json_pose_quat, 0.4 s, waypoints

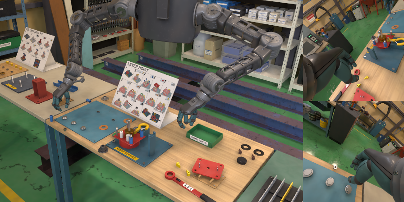R 407 -470 104, 1 1 -100, 92 -40 0, 28, tips 15 25 124, 24 69 125, 7 69 126, -10 40 66. L 473 265 215, -1 0 -100, -70 72 1, 26, tips 15 -26 124, 23 -67 125, 6 -67 125, -10 -40 66. Base. Camera 1636 538 947, -83 -32 -46, -37 93 2
{"right": {"position": [0.407, -0.470, 0.104], "rotation": [0.004, -0.837, -0.546, -0.007], "gripper": 0.028, "thumb": [0.015, 0.025, 0.124], "index": [0.024, 0.069, 0.125], "middle": [0.007, 0.069, 0.126], "ring": [-0.010, 0.040, 0.066]}, "left": {"position": [0.473, 0.265, 0.215], "rotation": [0.005, 0.377, -0.926, -0.002], "gripper": 0.026, "thumb": [0.015, -0.026, 0.124], "index": [0.023, -0.067, 0.125], "middle": [0.006, -0.067, 0.125], "ring": [-0.010, -0.040, 0.066]}, "base": [0.000, 0.000, 0.000]}

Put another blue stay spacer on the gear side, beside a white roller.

{"right": {"position": [0.406, -0.559, 0.064], "rotation": [0.002, -0.853, -0.522, -0.003], "middle": [0.007, 0.069, 0.125], "ring": [-0.010, 0.041, 0.065]}, "left": {"position": [0.474, 0.265, 0.215]}}
